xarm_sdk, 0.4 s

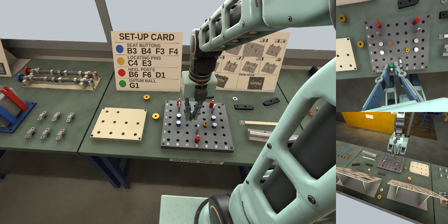R 374 72 153, 1 1 -100, 16 -99 -1, 16. Base. Camera -4 140 625, 63 4 -77, 6 -100 0
arm.set_servo_cartesian([373.7, 72.4, 152.8, -179.5, -0.7, 9.4])
arm.set_gripper_position(101)
base.move(0.0, 0.0, 0.0)

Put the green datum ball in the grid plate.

arm.set_servo_cartesian([344.5, -26.1, 143.4, -179.9, -0.2, 11.8])
arm.set_gripper_position(43)
base.move(0.0, -0.1, 0.0)
